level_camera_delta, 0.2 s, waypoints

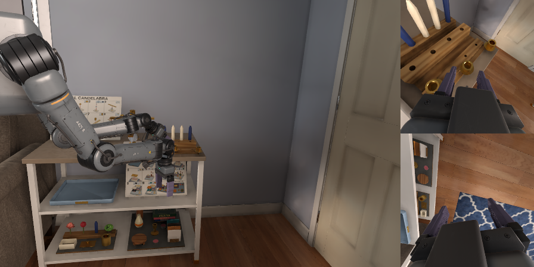R -142 556 1125, 0 100 0, 59 0 -81, 94. L -156 406 1403, 59 65 49, 64 0 -77, 51. Base. Camera 1225, 1 24 97, 100 -5 0

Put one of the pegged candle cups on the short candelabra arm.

R500500500 L508506505
